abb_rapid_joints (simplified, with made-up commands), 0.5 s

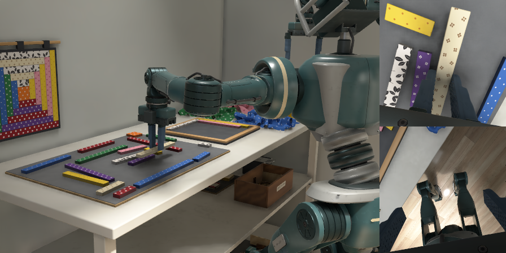R joints 140 21 -99 93 -43 98 -108, 349 -47 312, 0 0 -100, 0 -100 0, 110. L joints 87 130 -84 123 -87 92 -54, 165 535 57, 0 1 -100, -74 -67 -1, 21. Torso joints 266. Base. Camera -1129 782 419, 94 -26 -22, -26 -97 1
T_ROB_R: MoveAbsJ [139.6,21.3,-98.6,93.4,-43.5,97.7,-108.2], v10, fine, tool0;
T_ROB_R: g_MoveTo 110.0;
T_ROB_L: MoveAbsJ [87.0,129.5,-84.1,123.2,-87.1,91.7,-53.8], v10, fine, tool0;
T_ROB_L: g_MoveTo 20.8;
Set_torso [266.5];
Set_base [0.0,0.0,0.0];

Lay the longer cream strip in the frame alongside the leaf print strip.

T_ROB_L: MoveAbsJ [86.3,106.6,-79.4,119.5,-86.3,95.7,-34.5], v300, fine, tool0;
T_ROB_L: g_MoveTo 15.9;
